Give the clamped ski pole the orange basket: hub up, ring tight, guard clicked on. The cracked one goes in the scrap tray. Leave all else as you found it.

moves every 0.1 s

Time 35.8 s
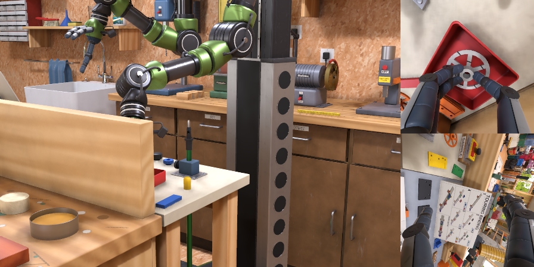C513 R397522651464561430494423436126t500425646i512574647m488574647e485517715 L458593537498600509509509401016t500519644i512485647m488486646e522511604

L501492502t500503500i500496500m500496500
L500478502t500508500i500489500m500489500
L499465503t500512501i500486500m500486500
L496459507499500500500t500508501i500490500m500489500
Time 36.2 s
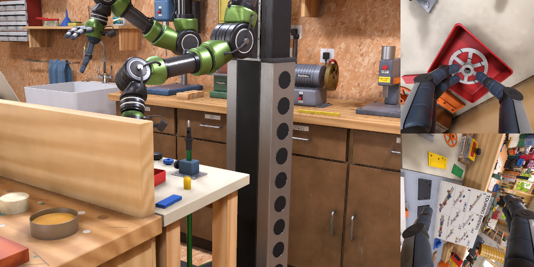C513 R397522651464561430494423436126t500425646i512574647m488574647e485517715 L457587537498600509509509401032t500526644i512476647m488477646e524511605

L490459515m500494500
L482460524
L475466533500501499500
L469473540
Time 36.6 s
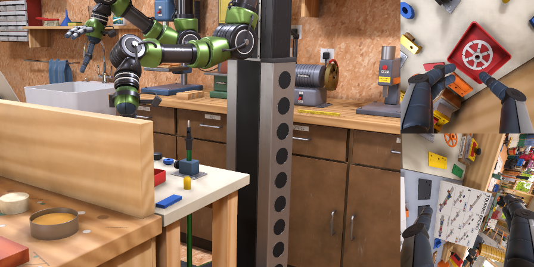C513 R397522651464561430494423436126t500425646i512574647m488574647e485517715 L452574543498600508509508401042t500530645i512471647m488471646e524512608

L466481544500501499500
L464488546499501500500
L464494547499501500500
L464500547
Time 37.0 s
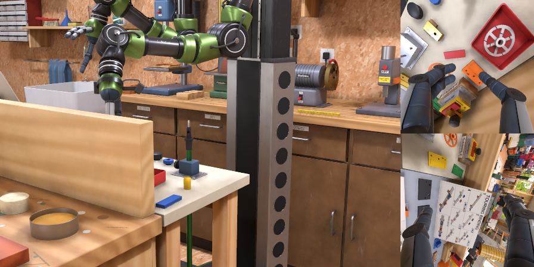C513 R397522651464561430494423436126t500425646i512574647m488574647e485517715 L442569556498600507508507401042t500530645i512471647m488471646e519511611

L464505547500501500500
L464511546
L466518544500501499500
L468525541
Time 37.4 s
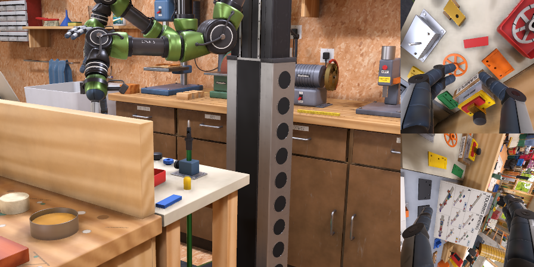C513 R397522651464561430494423436126t500425646i512574647m488574647e485517715 L428572573499600506507506400042t500530645i512471647m488471646e510508614

L475529534500501500500
L484530524500501500500
L492526514
L497518507
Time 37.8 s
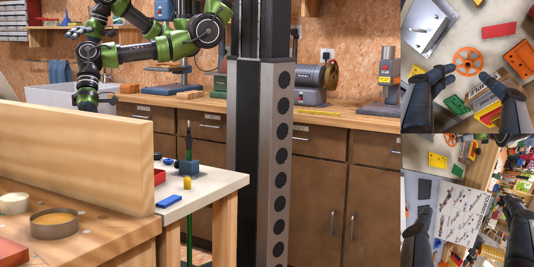C513 R397522651464561430494423436126t500425646i512574647m488574647e485517715 L421581582500600506506506400042t500530645i512471647m488471646e502504616

L499510503
hold
hold
hold
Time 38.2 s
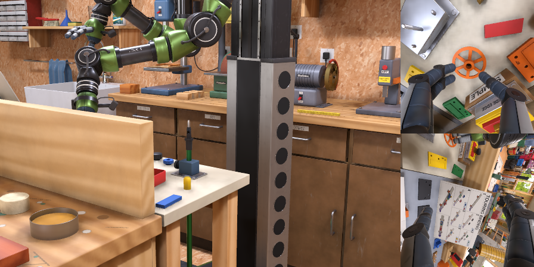C513 R397522651464561430494423436126t500425646i512574647m488574647e485517715 L420584582500600506506506400042t500530645i512471647m488471646e501504616

L501512501499501500500t500496500i500504500m500504500
L501523499i500505500m500505500
L501527500t500496500i500505500
L501523500t500496500i500505500m500505500
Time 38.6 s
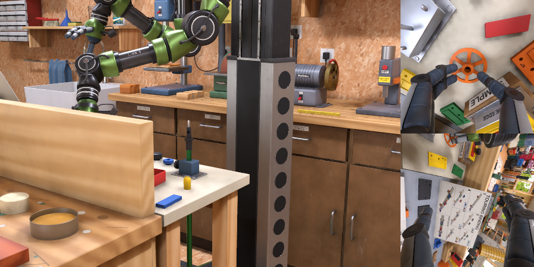C513 R397522651464561430494423436126t500425646i512574647m488574647e485517715 L420589582500600506505506400036t500527645i512474647m488474646e499502615

L501515501t500496500i500505500m500505500
L501508501t500496500i500505500m500505500
L501503502t500496500i500505500m500505500
Lt500496500i500505500m500505500
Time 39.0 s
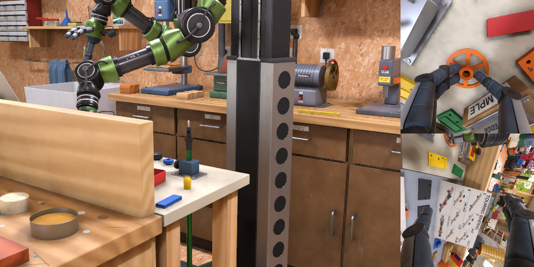C513 R397522651464561430494423436126t500425646i512574647m488574647e485517715 L420594582500600506505506400025t500522645i512480647m488480646e496500615

Lt500496500i500505500m500505500
Lt500496500i500505500m500505500
Lt500501500i500501500m500505500
L501499501m500505500
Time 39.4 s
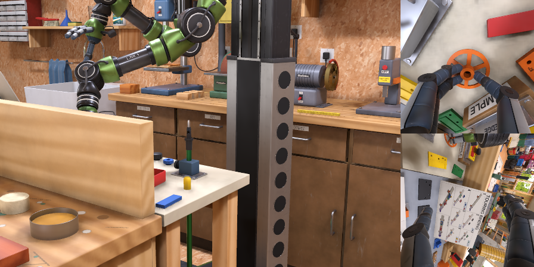C513 R397522651464561430494423436126t500425646i512574647m488574647e485517715 L420594582500600506505506400018t500520646i512483647m488486647e496500615

L501495501m500505500
L502487501m500502500
L505476500500499500500t500485495i500512496m500509496
L510465499500498500500t500474489i500519492m500516492
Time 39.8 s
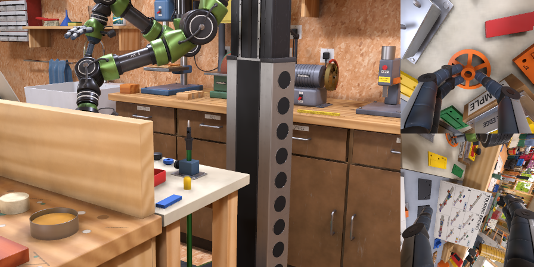C513 R397522651464561430494423436126t500425646i512574647m488574647e485517715 L420592582500600506505506400019t500522646i512483647m488488647e499502615

L521457495t500478490i500517493
L531453492501498500500t500476488i500519491m500518491
L541455488501498500500t500473486i500522490m500521490
L547458486501497500500t500470483i500525487m500524487
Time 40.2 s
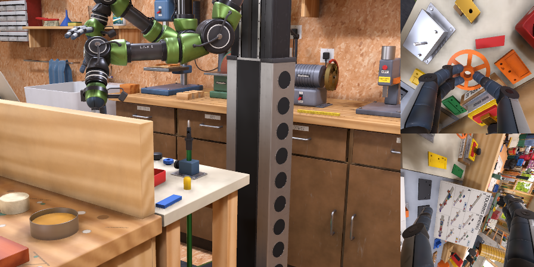C513 R397522651464561430494423436126t500425646i512574647m488574647e485517715 L429575579499600506508507401014t500518644i512485646m488489646e512509616

L551463484t500467480i500528485m500527485
L553466484500497499500t500464477i500531483m500530483
L555470484
L557472483500497499500
